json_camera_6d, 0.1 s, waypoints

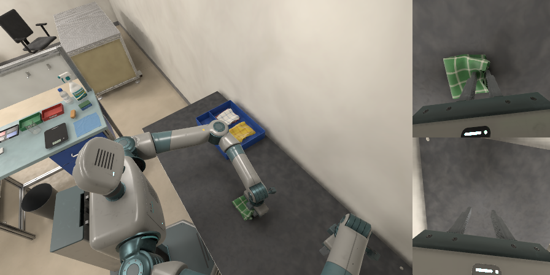R 502 446 865, 14 62 77, -85 47 -23, 59. L 249 388 1120, 10 58 80, 51 66 -55, 28. Base. Camera 1150, -13 -63 -77
{"right": {"position": [0.502, 0.446, 0.865], "rotation": [0.506, 0.623, -0.597, -0.852, 0.471, -0.230], "gripper": 0.059}, "left": {"position": [0.249, 0.388, 1.120], "rotation": [0.855, -0.466, 0.228, 0.509, 0.664, -0.548], "gripper": 0.028}, "base": [0.000, 0.000, 0.000]}

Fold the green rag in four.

{"right": {"position": [0.502, 0.446, 0.866], "rotation": [0.506, 0.622, -0.597, -0.852, 0.471, -0.230], "gripper": 0.059}, "left": {"position": [0.246, 0.387, 1.126], "rotation": [0.855, -0.463, 0.232, 0.510, 0.674, -0.534], "gripper": 0.022}, "base": [0.000, 0.000, 0.000]}
